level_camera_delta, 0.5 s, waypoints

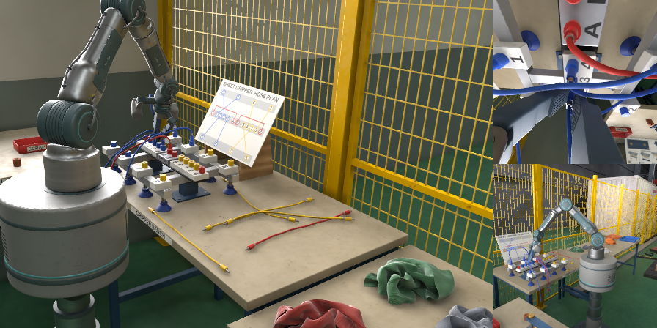R -330 585 1891, -21 91 35, -92 -6 -40, 10. Base. Camera 1599, 1 34 94, 100 -4 0

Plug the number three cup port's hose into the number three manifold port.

R500509499500500500490 B500500500
